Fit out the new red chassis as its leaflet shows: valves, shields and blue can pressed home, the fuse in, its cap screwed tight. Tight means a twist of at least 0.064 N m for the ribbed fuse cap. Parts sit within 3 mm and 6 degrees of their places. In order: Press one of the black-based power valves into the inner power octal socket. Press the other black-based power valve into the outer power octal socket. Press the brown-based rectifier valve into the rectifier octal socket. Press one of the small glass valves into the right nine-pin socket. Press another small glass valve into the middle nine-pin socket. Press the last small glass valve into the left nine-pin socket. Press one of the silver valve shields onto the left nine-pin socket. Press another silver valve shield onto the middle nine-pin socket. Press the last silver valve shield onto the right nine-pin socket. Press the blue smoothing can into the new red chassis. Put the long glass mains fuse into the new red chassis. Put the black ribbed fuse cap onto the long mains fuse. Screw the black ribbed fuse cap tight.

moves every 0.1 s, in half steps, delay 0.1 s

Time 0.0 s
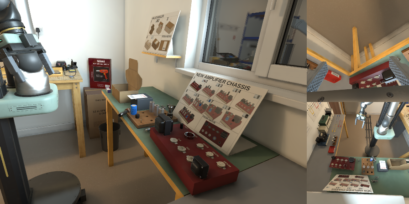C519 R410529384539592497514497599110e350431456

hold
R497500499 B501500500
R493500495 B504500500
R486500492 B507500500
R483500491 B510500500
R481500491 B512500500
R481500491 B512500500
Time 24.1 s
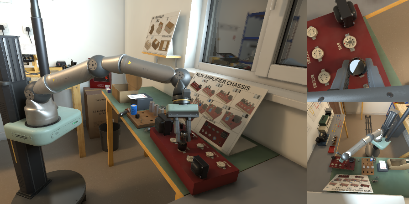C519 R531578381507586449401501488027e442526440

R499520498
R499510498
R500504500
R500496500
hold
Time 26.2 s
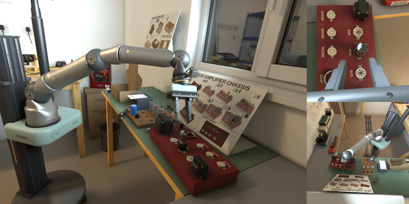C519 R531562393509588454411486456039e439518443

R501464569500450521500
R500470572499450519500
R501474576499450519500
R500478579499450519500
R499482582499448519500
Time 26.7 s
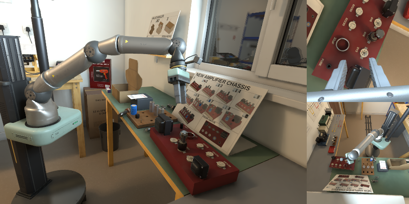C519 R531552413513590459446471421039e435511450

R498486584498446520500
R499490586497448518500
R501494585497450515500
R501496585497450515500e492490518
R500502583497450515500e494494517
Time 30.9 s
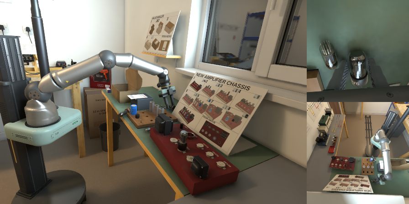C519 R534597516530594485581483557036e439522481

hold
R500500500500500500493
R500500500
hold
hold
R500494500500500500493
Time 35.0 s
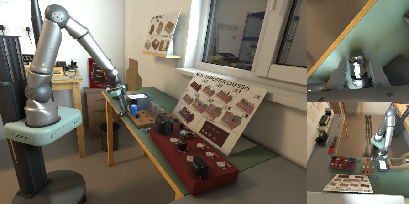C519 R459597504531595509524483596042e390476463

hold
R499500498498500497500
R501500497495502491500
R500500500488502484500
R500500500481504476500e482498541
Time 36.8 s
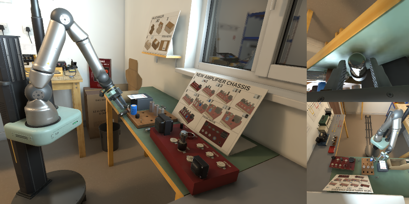C519 R459597503563576484524500597042e387477478

hold
R500500500500500500493
hold
R500500500500500500493
hold
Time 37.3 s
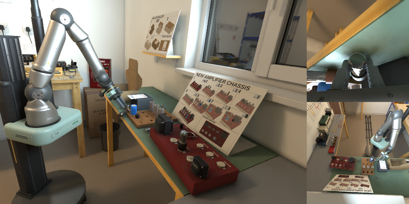C519 R459597503563576484524500597027e387477478

R500500500500500500493
R500500500500500500504
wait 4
R500494500
R499486498
R493474488
R486464476
R479452457
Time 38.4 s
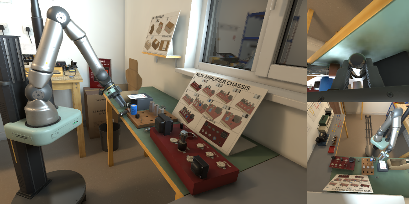C519 R458592501563576484524500597027e381474474

R478444443
R492434442
R513428451
R536428463503504498500
R552434479508508498500
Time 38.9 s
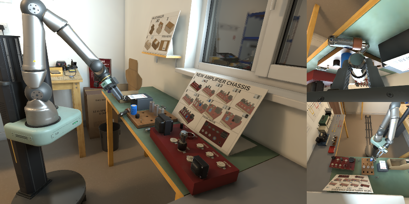C519 R457576488563576485525499597027e364470463

R558446492519516496500
R555458498528524493500
R550468503536528490500
R548476507541530490500
R546478508542532492500
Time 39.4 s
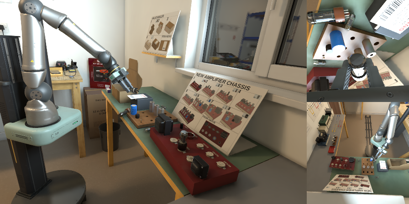C519 R472563486565576491543474586027e364470461

R546480508543532494500
R548484507544532495500
R551486507544532495500
R552488509545532497500
R552490506546532499500
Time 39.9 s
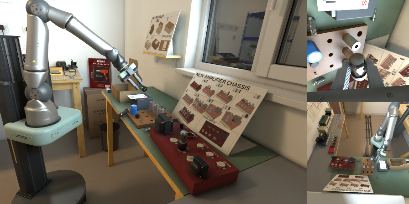C519 R486559489567574501563442551027e370471463

R552492506544532500500
R551496507544532500500
R550498506544530500500
R548502502543530503500
R548508502544530504500
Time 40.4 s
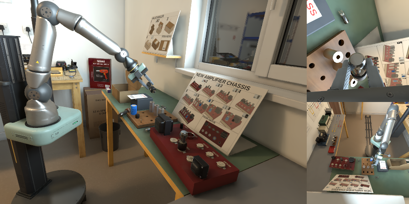C519 R501558490569571513572431496027e383474463

R547512501544530504500
R547514498545530506500
R544518495545528506500
R539526491546528508500
R536528490544528509500
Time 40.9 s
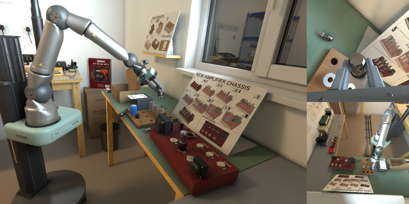C519 R514563489570568523568448448027e396478456

R532534488546528510500
R528538484547528512500
R523542480547528512500
R518544480544526511500
R512544481537522511500
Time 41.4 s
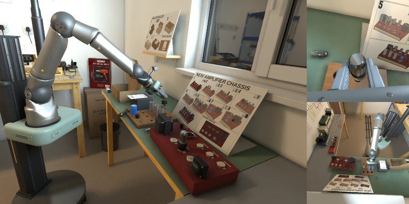C519 R521573484570563533553485416027e409487438

R507540484528516509500
R504530491517508506500
R502520496508502502500
hold
hold
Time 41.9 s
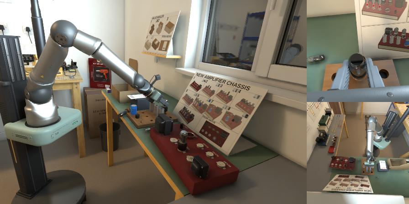C519 R522581482570561537546500411027e413494428

R498500501
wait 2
R500504500
R500508500
R500510500
R500512500
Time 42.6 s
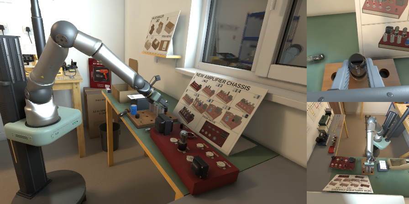C519 R522582482570561537546500411027e414495428

R500512500
R500510500
hold
hold
hold
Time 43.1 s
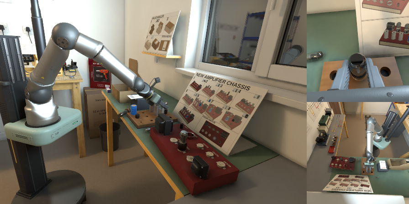C519 R522584482570561537546500411027e415496427

R500502500
R500504500
R500506500
R500506500
R500504500
R500502500
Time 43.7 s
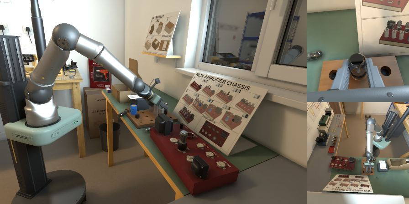C519 R522585482570561537546500411027e416497426

hold
hold
R500502500500502500515
hold
hold
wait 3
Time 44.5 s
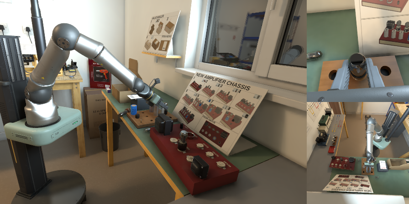C519 R522585482571561536546500411027e416497427

hold
hold
R500502500499498503500
R500502500495496507500
R501504502490492515500
R502504503486486524500
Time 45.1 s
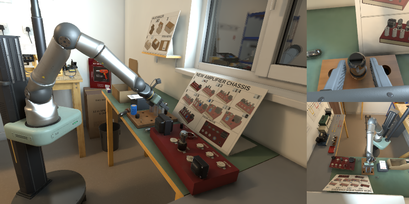C519 R522586483565567536549500413042e416495433

R502504503483484531500
R501504502480484533500
R500504500481486527500
R499504498485492518500
R499502498492496510500
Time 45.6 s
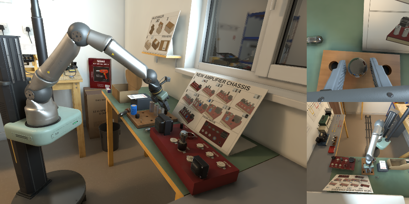C519 R523587483542585532560500420042e419493450

R498502501498498504500e504502514
hold
hold
hold
hold
R503500501
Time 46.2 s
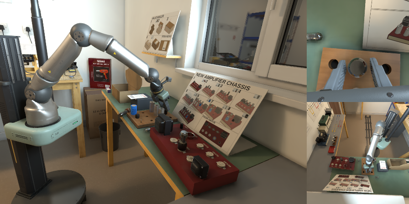C519 R522587483540587530561500420042e420494453

hold
hold
R498500501500500500460
R500500500500502500460
R500500500500500500467
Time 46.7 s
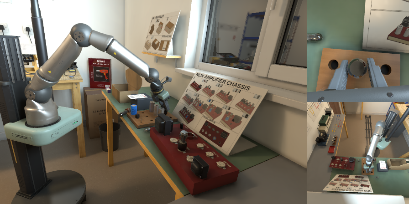C519 R523587483540587530560500420028e420494453

hold
R500500500500500500500
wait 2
R500492500
R500484500
R501470497
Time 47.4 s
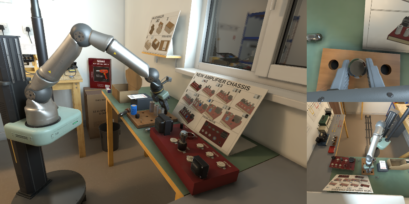C519 R523587483540587530560500420028e420494453

R501456495
R503436485
R504420475
R506410462
R507408452500502500500
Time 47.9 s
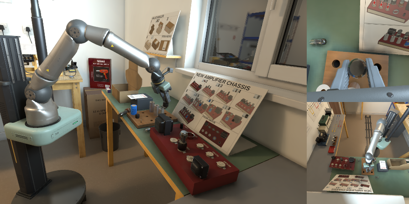C519 R523572480540587530560500420028e415490453

R509412439499508503500
R510420434499514505500
R513430423499526505500
R512436414498536508500
R514444409498540508500
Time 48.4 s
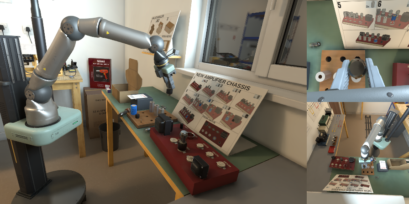C519 R526549462540588525550501414028e412488450

R513454404498544508500
R513462400497544506500
R514472397496544505500
R516482396497544502500
R515490399497542502500
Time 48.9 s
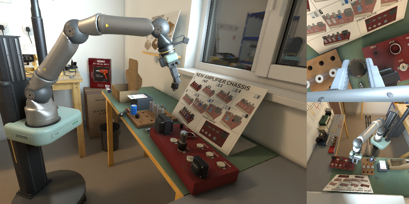C519 R529537435540591506511502401028e417492448

R515498394496542500500
R516508389496546498500
R515518387497548495500
R516530389496548493500
R515540394496546493500
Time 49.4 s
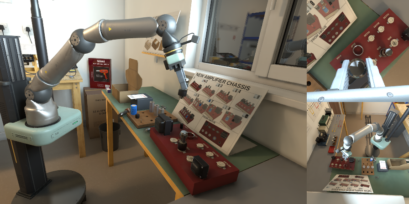C519 R533537405539591486468499405028e426501441

R511550401496544493500
R512562410495540491500
R510570418495534491500
R510580429497520495500
R508586442498508497500
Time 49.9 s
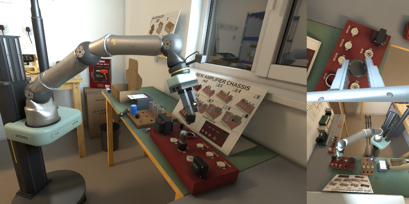C519 R536555376536587467432500427028e434516433

R505582458
R503570473
R502550487500500500500
R501528497
R500510500
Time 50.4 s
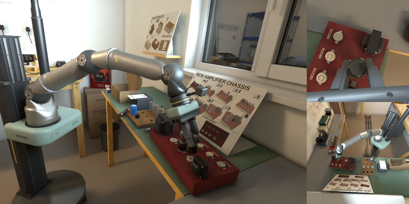C519 R538573368536587465431500428028e436520430

R500504500
hold
hold
R501498502500496500500
R503500501500490500500
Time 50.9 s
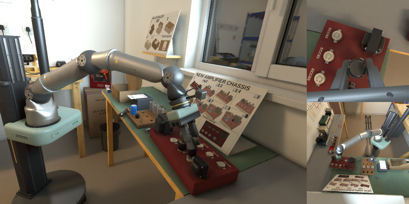C519 R538574368536587465431500428028e436520430

R502502499500488500500
R502506499500490500500
R502508499
R500512500
R500510500
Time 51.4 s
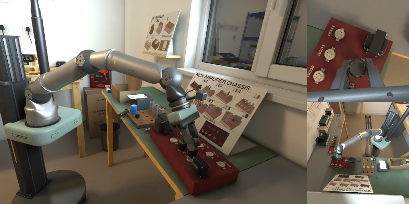C519 R538576367539587468437500423028e435520428

R501506502
hold
R500500500
R500500500
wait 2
R500504500
R500510500
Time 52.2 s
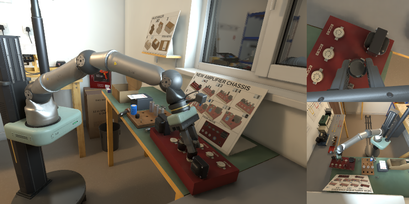C519 R538577368539587468437500423028e436520428

R500516500
R501518502
R501524502
R501530502
R501534502
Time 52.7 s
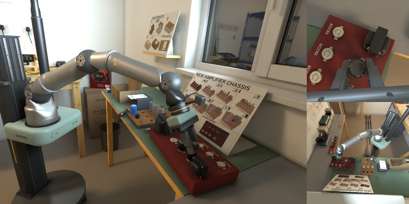C519 R538578368539586468437500423028e436520429

R501536502504498502500
R501532502
R501526502
R501518502
R501508502
R501500502
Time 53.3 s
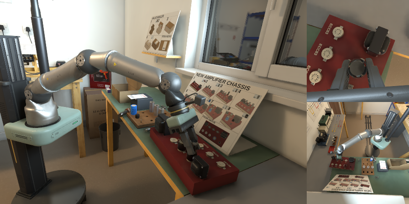C519 R538579367540586468437500423028e435520429

R501494502
R501492502
hold
hold
R501492502501500502514
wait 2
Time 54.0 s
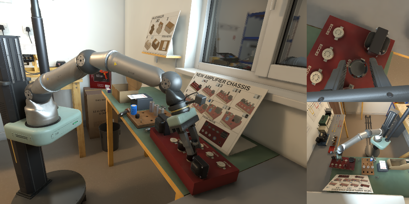C519 R538577368539586468437500423042e435520429

hold
R497498502
R496490505
R490476511502500499500
R482464517506504499500
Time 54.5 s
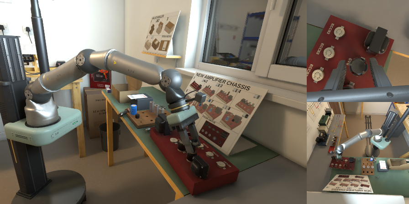C519 R538576368539587469437500423042e435519429

R474456527512508497500
R468458537520514495500
R461458548526518494500
R452462561529522494500
R445468572532524495500
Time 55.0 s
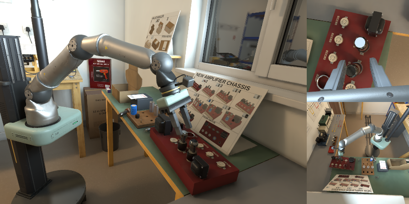C519 R527564380540590481427518434042e424502434

R438474580534524494500
R433480583533524497500
R431484584532524500500
R431492584533524501500
R431496584533524501500
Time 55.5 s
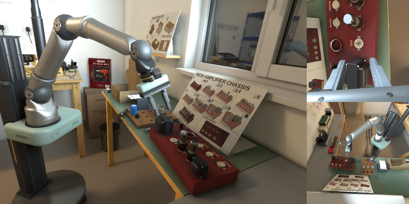C519 R509558403540592500415537462042e406485443

R434500585532522502500
R432506586531522505500
R431512584531522505500
R431514584531522505500
R431518584532522507500
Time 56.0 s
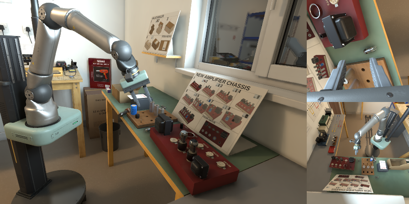C519 R490560427540590518409541494042e388476449

R431524584531522510500
R433530583532522511500
R435534580530522512500
R439540575530520512500
R441546574530520512500
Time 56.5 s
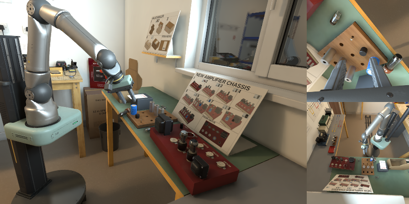C519 R472569450537586536408529525042e377472453

R443554568530522515500
R447560564531520517500
R456566556528518516500
R466568548526518517500
R477558536521514513500
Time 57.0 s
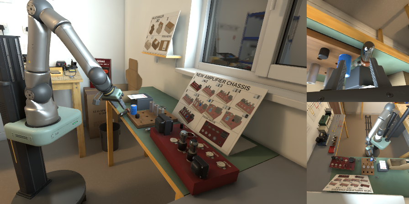C519 R459584466534579551411508546042e378472453

R491540519513508506500
R496520509
R500508504501500502500
hold
R500500500
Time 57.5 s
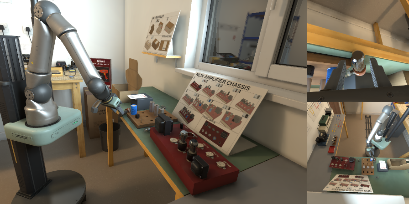C519 R457592470533577556414500551042e386474452

hold
R500500500
R502504503
R504510507
R506514510
R507518512
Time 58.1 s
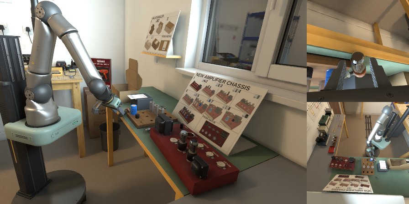C519 R458594471532577555414500551042e388475452

R508520514
R507516512
R504510507e513506506
R502506503
hold
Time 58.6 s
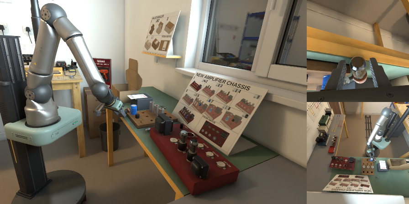C519 R459597474532577556414500551042e392477452

hold
R500500500500500500493
hold
R500500500500500500493
hold
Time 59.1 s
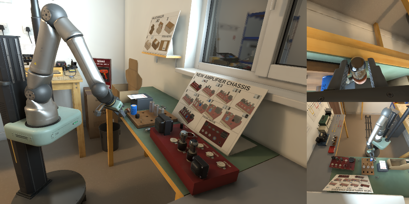C519 R459598474532577555414500551028e392477452

R500498500500500500493
hold
hold
hold
R500494500502500499493
R502484499499500498504
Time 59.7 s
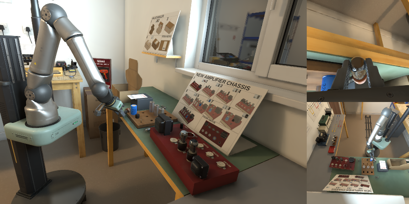C519 R459597474532577556414500551027e392477452

R503468498495496496500
R506454499491492489500
R515436498482488481500
R524420498473482474500
R533414497468478470500
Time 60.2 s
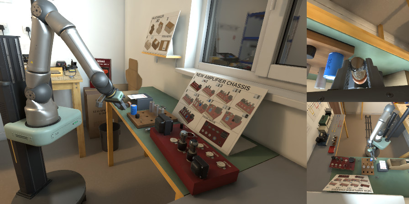C519 R462584474537578550411515543027e381473455

R540416497466476469500
R546420496464476470500
R551426496462476471500
R558434496462476474500
R563440498460476475500
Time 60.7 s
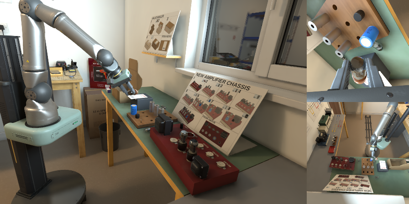C519 R474562472550580532414550511027e367470458

R570450496459476478500
R572458497457476479500
R576468495456476480500
R576478495455476482500
R580490497452476486500
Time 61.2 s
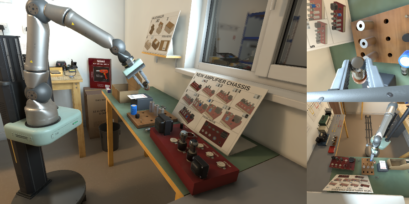C519 R496550471562578510430561463027e376472459

R580500497451476487500
R576512495451478487500
R571522495452478489500
R567536496449478493500
R561548494449480495500
